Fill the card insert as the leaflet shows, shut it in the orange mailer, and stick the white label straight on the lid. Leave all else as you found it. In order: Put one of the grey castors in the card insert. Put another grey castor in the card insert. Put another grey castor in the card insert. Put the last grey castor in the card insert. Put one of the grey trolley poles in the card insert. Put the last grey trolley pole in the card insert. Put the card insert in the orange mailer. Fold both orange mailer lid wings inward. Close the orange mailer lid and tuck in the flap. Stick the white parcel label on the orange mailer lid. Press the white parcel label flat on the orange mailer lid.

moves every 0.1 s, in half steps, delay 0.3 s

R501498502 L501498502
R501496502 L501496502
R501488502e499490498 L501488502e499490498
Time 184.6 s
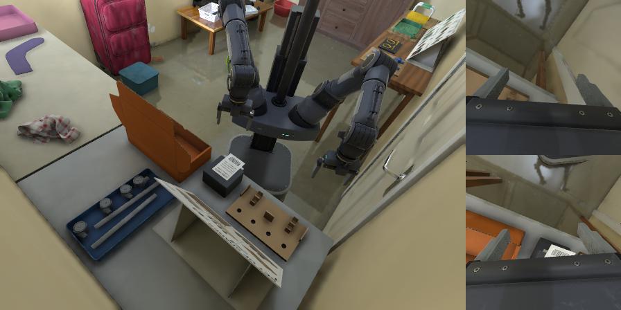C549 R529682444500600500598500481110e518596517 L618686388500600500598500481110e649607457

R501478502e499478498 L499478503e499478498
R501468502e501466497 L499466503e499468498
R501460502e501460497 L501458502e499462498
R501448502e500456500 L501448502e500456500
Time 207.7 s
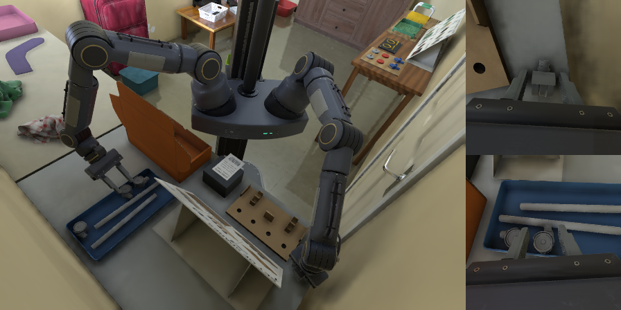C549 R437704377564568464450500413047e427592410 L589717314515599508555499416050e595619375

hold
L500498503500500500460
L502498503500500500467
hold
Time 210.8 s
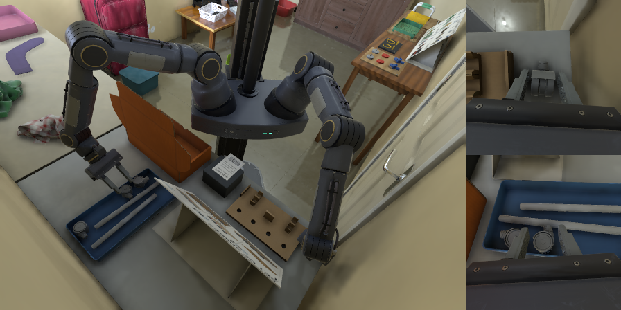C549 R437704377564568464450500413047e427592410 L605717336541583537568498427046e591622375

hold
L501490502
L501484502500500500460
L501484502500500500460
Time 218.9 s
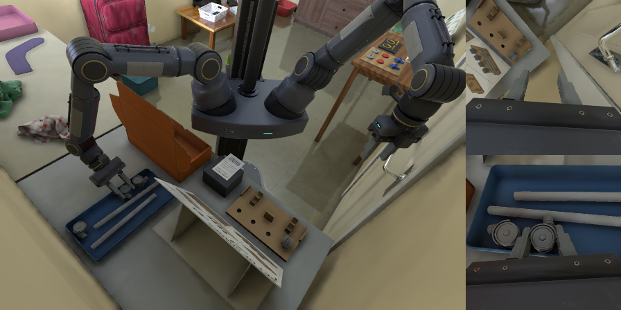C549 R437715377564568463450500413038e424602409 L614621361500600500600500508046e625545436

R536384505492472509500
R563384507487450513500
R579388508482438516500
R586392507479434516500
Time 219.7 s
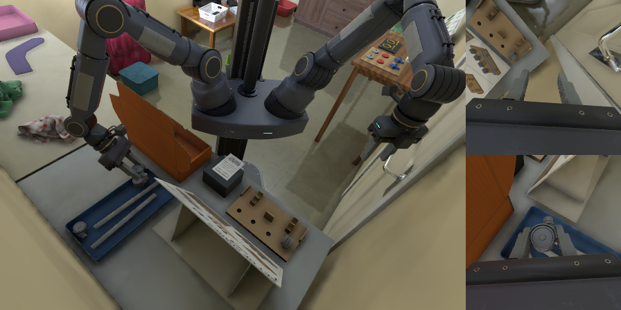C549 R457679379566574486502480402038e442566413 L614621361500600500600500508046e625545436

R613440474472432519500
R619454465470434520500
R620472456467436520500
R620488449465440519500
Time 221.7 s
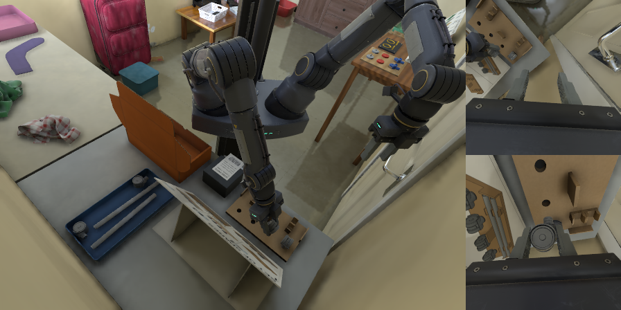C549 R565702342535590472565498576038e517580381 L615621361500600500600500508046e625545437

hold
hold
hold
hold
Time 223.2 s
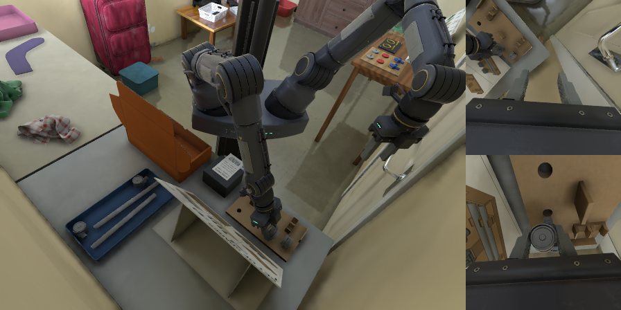C549 R565708342535589471564500577038e519585379 L615621361500600500600500508046e625545437

R500508500499500498500
R500504500496500495500
R502500499494500492500
R500500503489500488500
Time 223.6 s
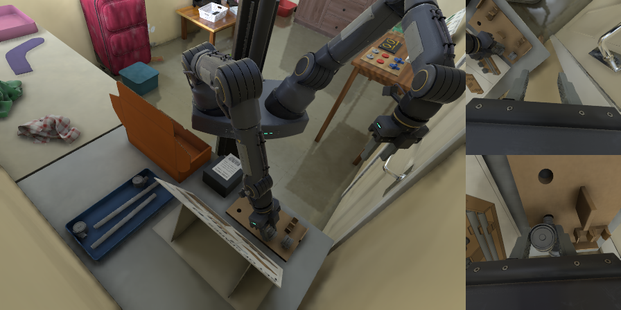C549 R564711342535589472565499576038e519586378 L615621361500600500600500508046e625545437

R498502504486500485500
R496504505485500484500
R495506504488500484500
R495506504488500484500
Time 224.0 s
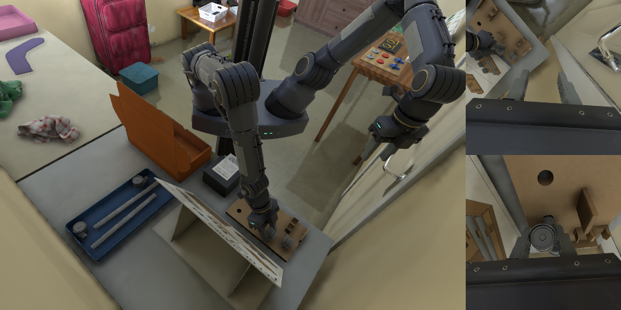C549 R565711342542584466565499576038e517588377 L615621361500600500600500508046e625545437

R497506502489500486500
R498506504490500490512
R498504504494500495500
R498502504498500497500
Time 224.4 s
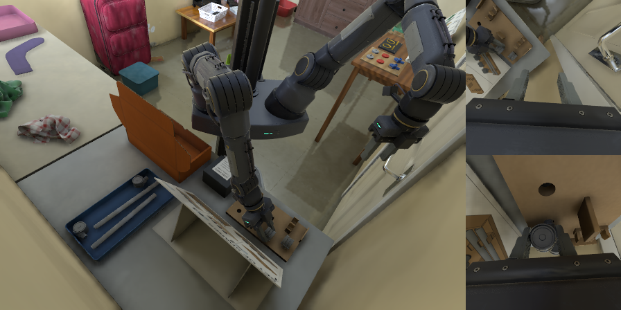C549 R564713342551576459565498576038e513593374 L615621361500600500600500508046e625545437

hold
R498498501
hold
hold
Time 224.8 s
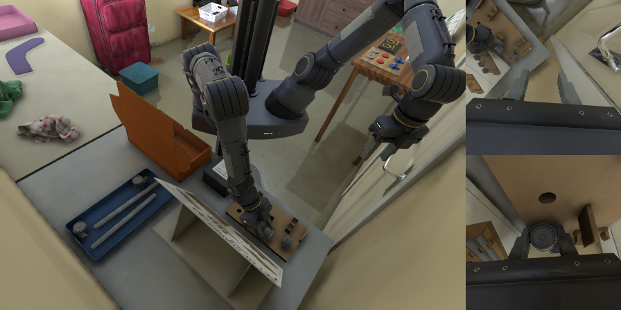C549 R564713342553573457565498576048e513595373 L615621361500600500600500508046e625545437

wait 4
R501498502
hold
hold
R498492504500500500496
R494456505
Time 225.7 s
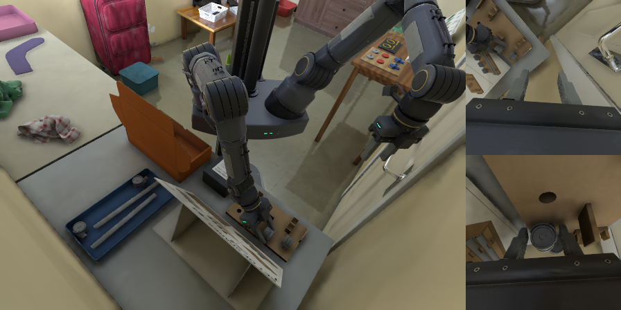C549 R564713342553573457565498576050e513595373 L615621361500600500600500508046e625545437

R485416504502504499500
R466388498511520494500
R446386491523536490500
R431388485529546485500
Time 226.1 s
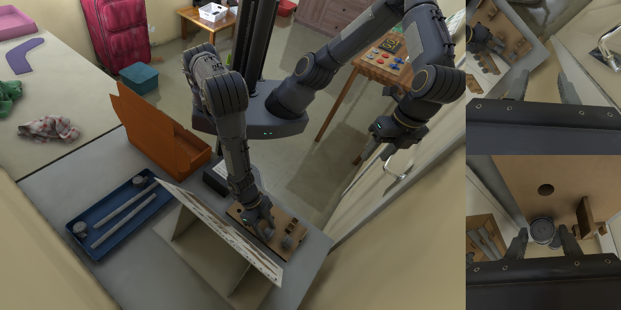C549 R563705343553573457565498576046e510587376 L615621361500600500600500508046e625545437

R425392484529550483500
R417392483530558480500
R415396484529560478500
R411400485527562477500
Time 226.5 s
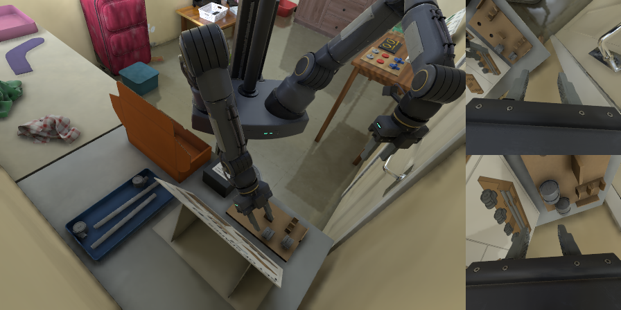C549 R550682340546577456583480552046e494567386 L615621361500600500600500508046e625545437

R407402488525564473500 L500498503
R404408490523566470500
R398414492520568467500
R394424493519570465500
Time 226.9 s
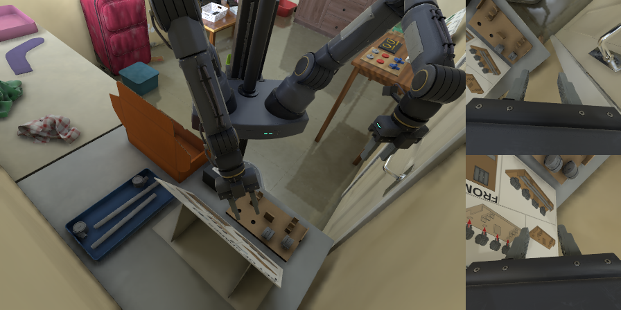C549 R532662336539579453591459506046e479554402 L615621361500600500600500508046e625545437

R390432494516570465500
R385446495513568465500
R379458497513568465500
R373474499512568463500
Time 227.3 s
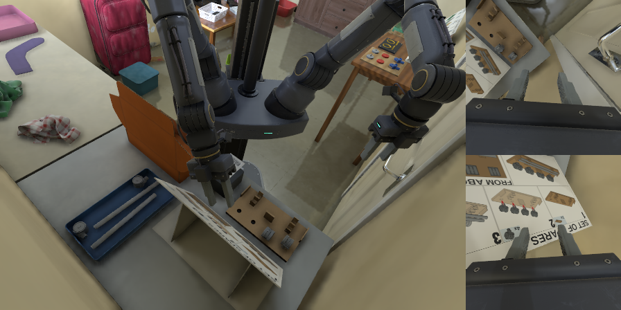C549 R511646334533578447570442458046e470546418 L615621361500600500600500508046e625545437

R372490500511568464500
R371510503511568464500
R375526505511566464500
R378544508511566462500
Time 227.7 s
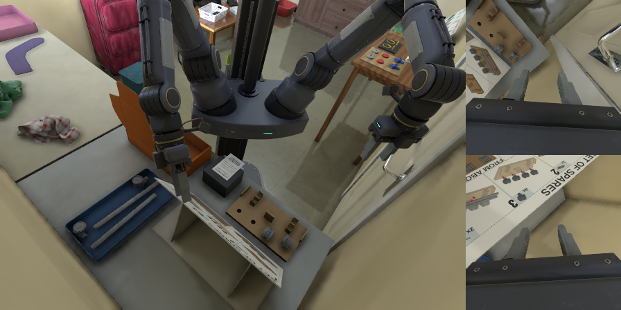C549 R485640332525576440525435428046e464545427 L615621361500600500600500508046e625545437

R379556509511568462500
R387566513512566463500
R389574517512568463500
R393584518512568463500
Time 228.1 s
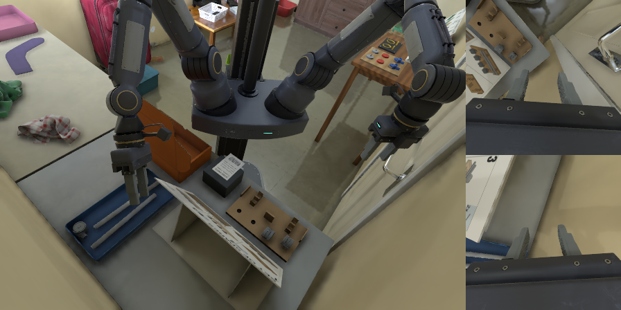C549 R460648332516576437472442423046e458549425 L615621361500600500600500508046e625545437

R399588519511566464500
R403594521509566466500
R407594520507566467500
R411598522507566467500
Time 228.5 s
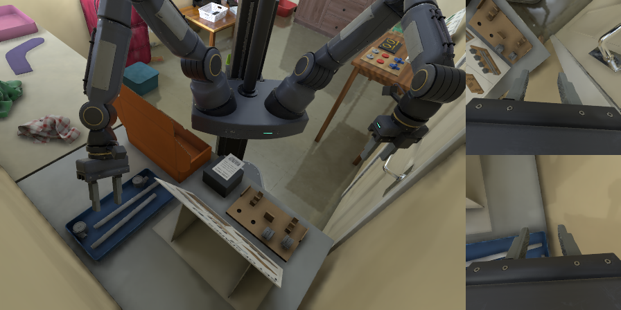C549 R438665335507579439426463444046e449557418 L615621361500600500600500508046e625545437

R417596523506564468500
R418598525504564469500
R430590521503558475500
R454578515502538483500
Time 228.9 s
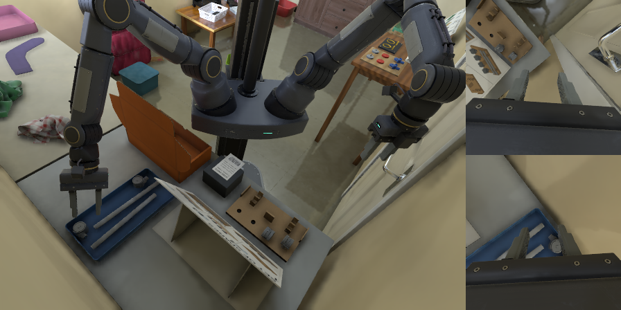C549 R419686339498582443402487484046e439571410 L614621361500600500600500508046e625545437

R476562508501520492500
R492534503
hold
R503496500
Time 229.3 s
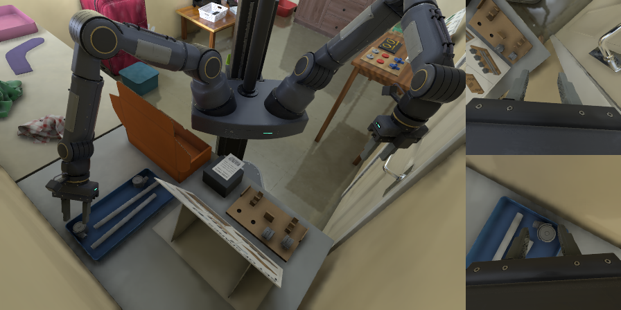C549 R409703341493584446401501513046e433585406 L614621361500600500600500508046e625545437

hold
hold
hold
hold
R504498502
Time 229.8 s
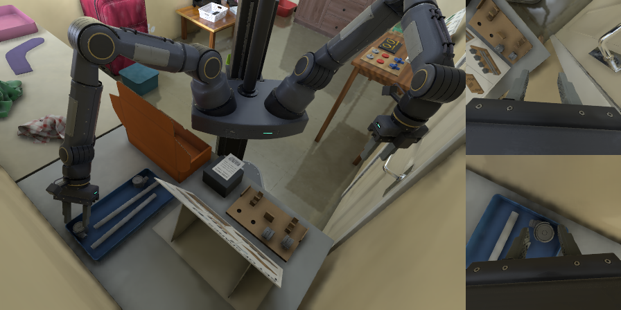C549 R408704341493584446401500514046e432586406 L614621361500600500600500508046e625545437

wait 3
R500514500
R498528501500502500500
R498534501
R498528501
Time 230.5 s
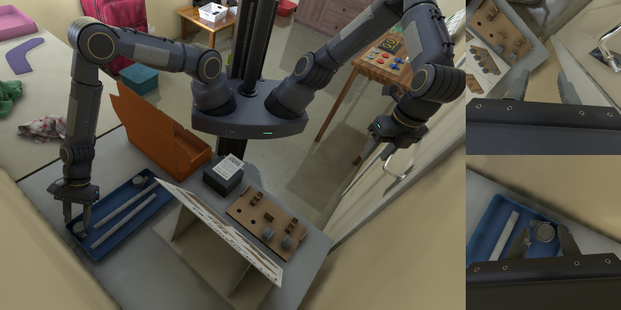C549 R409705341493584446401500514046e431587406 L614621361500600500600500508046e625545437

R501526502
R501524502
R501514502
hold
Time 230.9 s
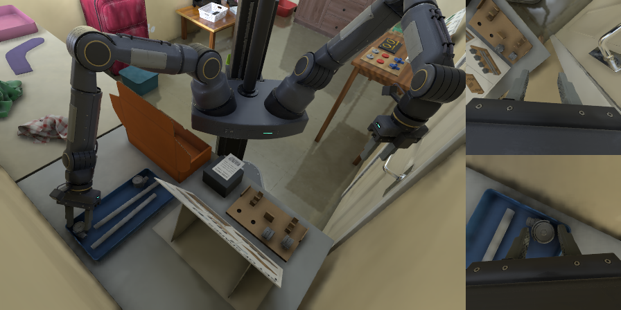C549 R408712341493584446401500514046e428594407 L614621361500600500600500508046e625545437

hold
R503498500498500501460
R503498500498500501460
R501498504500500500460
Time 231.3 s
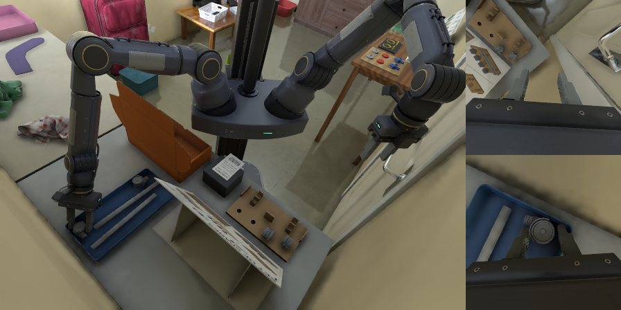C549 R408714341492584446401500514046e427596408 L614621361500600500600500508046e625545437

hold
hold
R501498502500500500490
R501498502500500500490
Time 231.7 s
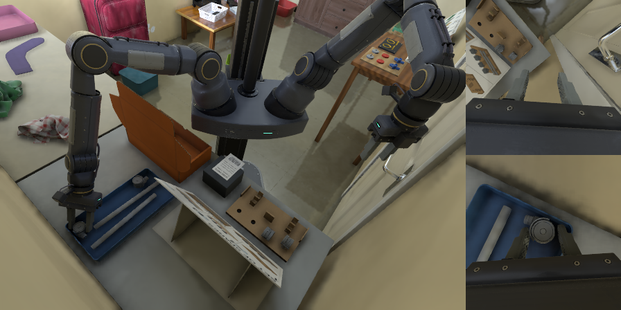C549 R408714341492584446401500514037e426596409 L614621361500600500600500508046e625545437

R501498502500500500490
hold
hold
hold
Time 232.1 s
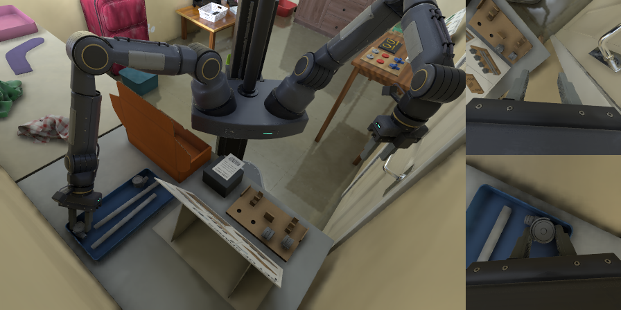C549 R408714341493584446401500514037e426596408 L614621361500600500600500508046e625545437

hold
R502460509
R503428523
R504434558
R507470595e473466586
R506494616e475474579
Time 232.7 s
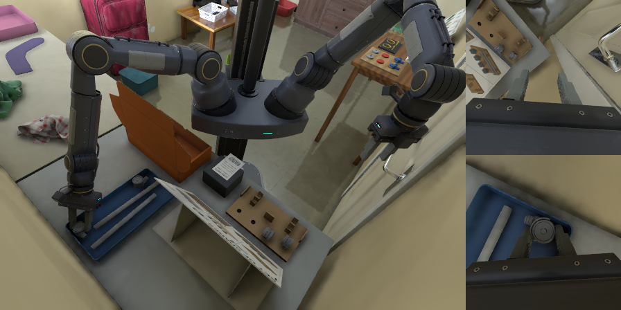C549 R408709342492584446401500514037e428589409 L614621361500600500600500508046e625545437

R507498615
R509502607
R506510596
R504526565
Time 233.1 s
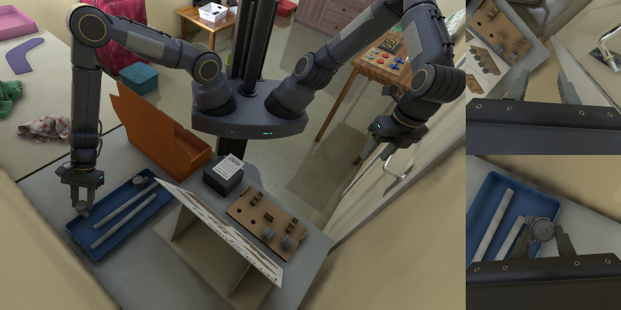C549 R408703361492584446401500514037e425582423 L614621361500600500600500508046e625545437

R503540530
R503548510
R501548504500500500517
R501528502
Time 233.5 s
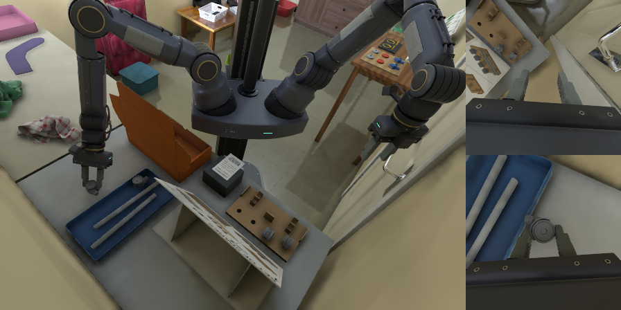C549 R409707377493584446401500514037e423583426 L614621361500600500600500508046e625545436

R501510502
R501498502
hold
hold
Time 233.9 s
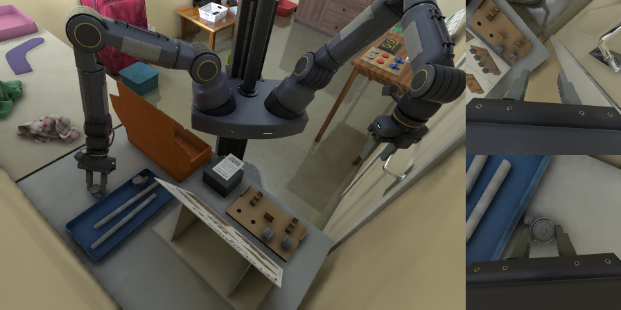C549 R409715378493584446401501514037e421589424 L614621361500600500600500508046e625545436

R501498502498498501500
R502496499496480501500
R500496497491460502500e491512512
R499494496487442500500
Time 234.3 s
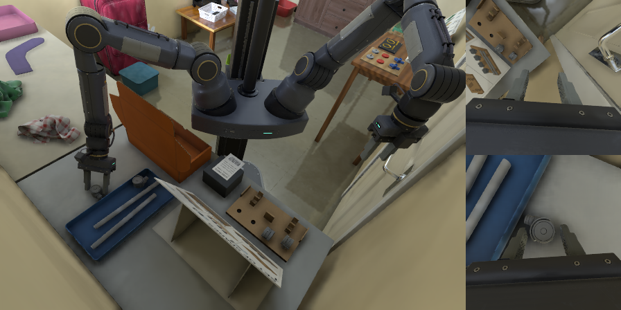C549 R409715378493584446401500514054e421589424 L614621361500600500600500508046e625545436

R504496495485430497500
R506500498485422497500
R510502500485422494500
R510504500486424491500
